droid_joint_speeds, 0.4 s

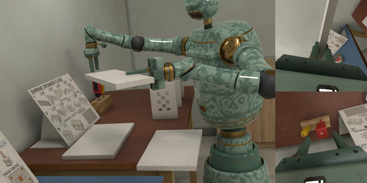R joints 109 45 -73 50 136 -144 -92, 600 -456 1060, -1 -1 -100, 47 88 -1, 72. L joints 45 72 -32 132 17 -55 -3, 580 312 1110, 100 -9 1, 1 1 -100, 17. Torso joints 255. Base. Camera 845 1429 1297, -24 -95 -21, -96 27 -11

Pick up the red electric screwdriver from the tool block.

[-0.21, 0.05, 0.09, 0.16, -0.20, 0.23, -0.08, 0.35, 0.00, 0.00, 0.00, 0.00, 0.00, 0.00, 0.00, 1.00, 0.000, 0.000, 0.000, 0.000]
